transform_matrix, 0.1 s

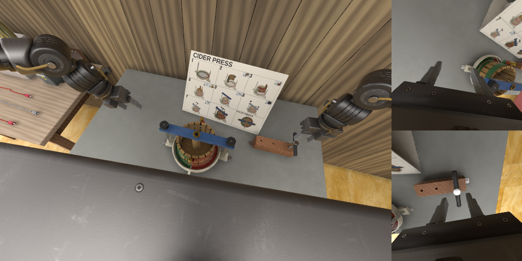R 440 -389 924, 0 0 -100, -1 -100 0, 43. L 444 345 973, 20 -28 -94, -3 -96 28, 70. Base. Camera 113 10 1499, 45 8 -89, 17 -99 0
right matrix: 1.000 -0.010 0.000 0.440 -0.010 -1.000 -0.002 -0.389 0.000 0.002 -1.000 0.924; gripper: 0.043
left matrix: 0.980 -0.029 0.197 0.444 0.029 -0.958 -0.284 0.345 0.197 0.284 -0.938 0.973; gripper: 0.070
base: 0.000 0.000 0.000

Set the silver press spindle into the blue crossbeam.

right matrix: 0.997 -0.079 0.000 0.441 -0.079 -0.997 -0.002 -0.391 0.000 0.002 -1.000 0.904
